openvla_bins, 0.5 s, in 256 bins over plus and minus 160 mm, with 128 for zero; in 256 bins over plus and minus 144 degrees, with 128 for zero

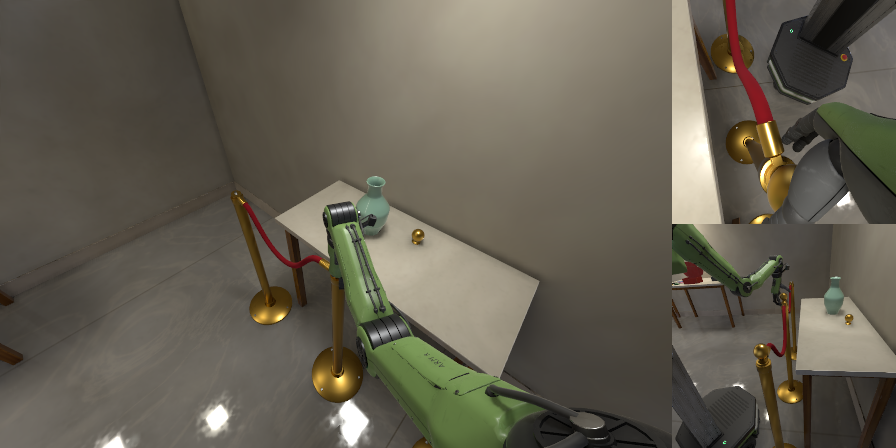R 22 123 779, -3 19 98, 3 98 -19, 96, tips 15 -9 124, 24 102 125, 6 102 125, -10 41 66. Base. Camera 1547, 0 -74 -67

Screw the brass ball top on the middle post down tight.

127 125 123 128 128 128 202 128 140 128 128 127 129 128 118 128 128 128 128 128 128 128
